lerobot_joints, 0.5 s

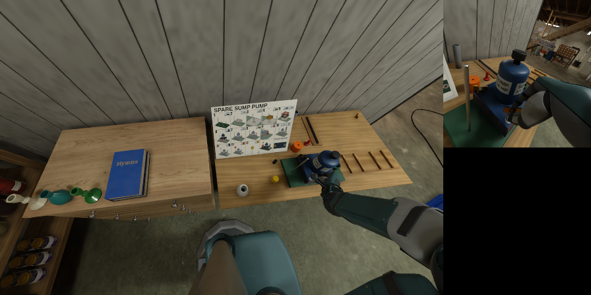R joints -44 31 129 -26 34, 412 386 961, -7 41 -91, 95 30 6, 4, tips 16 33 124, 16 58 126, 6 45 63. Torso joints 703. Base. Head 83 62. Camera -52 237 1635, 6 47 -88, 99 -12 0
{"j1.pos": -44.2, "j2.pos": 31.3, "j3.pos": 128.6, "j4.pos": -26.4, "j5.pos": 34.4, "grip.pos": 4, "thumb_x.pos": 16.3, "thumb_y.pos": 33.1, "thumb_z.pos": 124.5, "index_x.pos": 15.8, "index_y.pos": 58.5, "index_z.pos": 125.6, "middle_x.pos": 6.2, "middle_y.pos": 45.3, "middle_z.pos": 62.9, "t1.pos": 702.7, "forward.pos": 0.0, "left.pos": 0.0, "turn_left.pos": 0.0, "pan.pos": 83.1, "tilt.pos": 61.9}

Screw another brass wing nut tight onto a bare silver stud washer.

{"j1.pos": -44.2, "j2.pos": 33.0, "j3.pos": 128.5, "j4.pos": -28.3, "j5.pos": 34.3, "grip.pos": 0, "thumb_x.pos": 16.5, "thumb_y.pos": 40.5, "thumb_z.pos": 122.4, "index_x.pos": 17.0, "index_y.pos": 51.2, "index_z.pos": 123.5, "middle_x.pos": 6.2, "middle_y.pos": 45.4, "middle_z.pos": 62.9, "t1.pos": 702.7, "forward.pos": 0.1, "left.pos": 0.0, "turn_left.pos": 0.0, "pan.pos": 83.1, "tilt.pos": 61.9}
